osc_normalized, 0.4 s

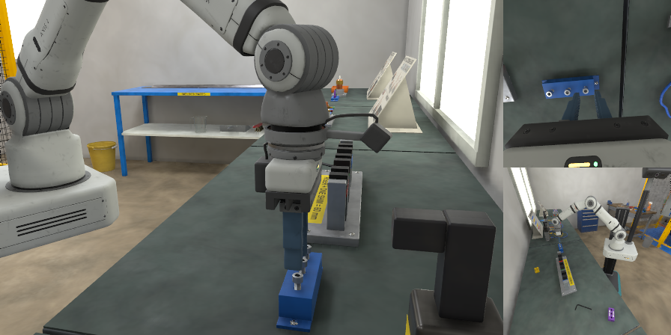R 154 -627 85, 0 0 -100, -83 -56 0, 27. Base. Camera -192 -951 323, 63 73 -27, 75 -66 -2

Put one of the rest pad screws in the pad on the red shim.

[0.012, 0.001, -0.074, 0.004, -0.006, 0.007, 0.51, 0.000, 0.000, 0.000]
